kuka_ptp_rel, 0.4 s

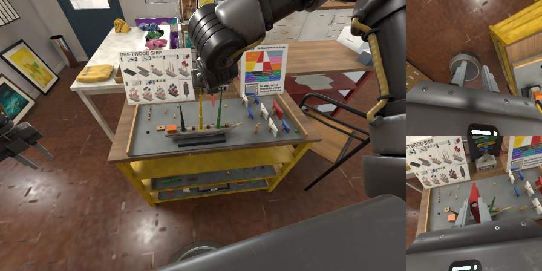R joints 127 13 -121 119 -73 -25 19, 605 -162 1146, 76 -13 -64, -13 -99 5, 20. L joints 113 47 -126 87 -74 24 -11, 526 424 1000, -11 -9 -99, 67 -74 0, 35. Torso joints 763. Base. Camera 126 -18 1454, 62 -17 -76, -26 -97 0

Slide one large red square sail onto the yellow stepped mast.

R: PTP_REL {A1 -1.79, A2 -1.00, A3 -0.50, A4 -0.39, A5 -0.32, A6 -1.49, A7 0.93}
R: GRIP(0.0)
L: PTP_REL {A1 -0.14, A2 -0.04, A3 -0.09, A4 -0.34, A5 0.08, A6 0.10, A7 -0.28}
